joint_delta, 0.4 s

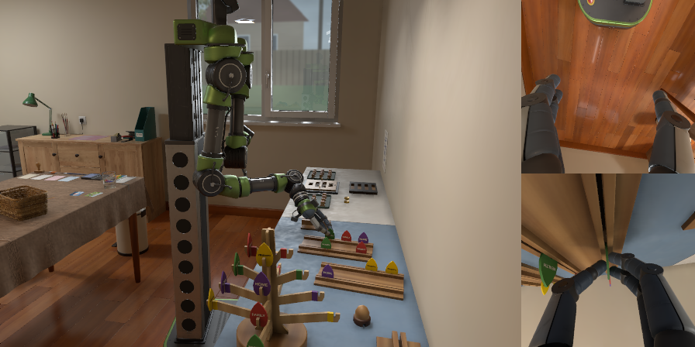R joints -25 -17 107 -53 -88 -34, 456 -204 829, 66 -12 -74, 23 97 5, 0, tips 0 -10 146, 12 8 147, -12 7 147. L joints 88 -27 133 -41 -103 -99, 16 422 887, 0 0 -100, -100 0 0, 126, tips 0 75 145, 12 -74 147, -12 -74 147. Torso joints 665. Base. Camera 273 -1616 1404, -5 97 -24, 100 5 0

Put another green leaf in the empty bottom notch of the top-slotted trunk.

R505496539500483468499t500529481i500478488m500477487 B500500500
